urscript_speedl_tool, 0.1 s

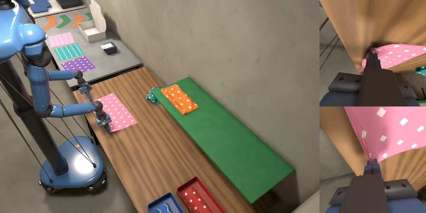R -348 1302 1020, 22 96 -15, 83 -11 54, 6. L -541 1300 1335, 39 82 -43, 82 -9 57, 2. Base. Camera 1348, 1 72 70, 100 -2 0

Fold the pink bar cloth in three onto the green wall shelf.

speedl(in_tool([0.004, -0.059, 0.019, 0.06, -0.05, -0.01]), a=5) # right
rq_move(254) # right
speedl(in_tool([0.013, -0.053, 0.016, 0.07, 0.00, -0.01]), a=5) # left
rq_move(254) # left
set_base([0.000, 0.000, 0.00])
